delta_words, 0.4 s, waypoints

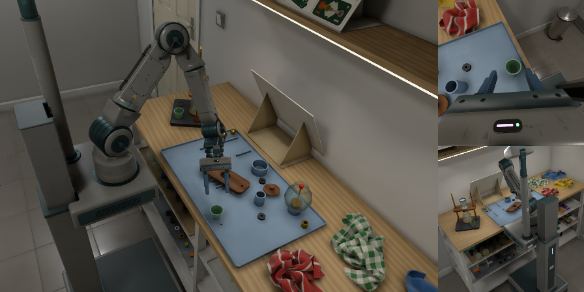R 54 919 882, 12 73 -67, -98 -1 -19, 62. Base. Camera 1024, 4 63 78, 100 -7 0

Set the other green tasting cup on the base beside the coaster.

R right 4 down 2 near 40 tipaway 1 cw 3 B500500500
